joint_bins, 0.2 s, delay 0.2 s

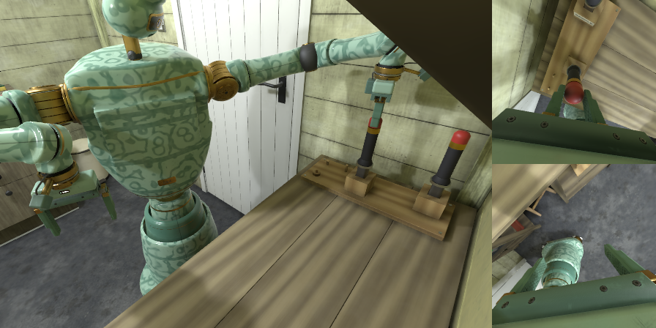R joints 112 55 -100 138 -119 102 -130, 360 -202 929, 0 0 -100, 0 -100 0, 110. L joints -16 99 41 79 143 -131 -100, 417 600 1046, 0 0 -100, 60 -80 0, 34. Torso joints 253. Base. Camera 911 -8 1354, -78 31 -54, 39 92 -4

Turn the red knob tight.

128 128 128 128 128 128 128 255 127 129 128 128 129 127 106 106 128 128 128 128
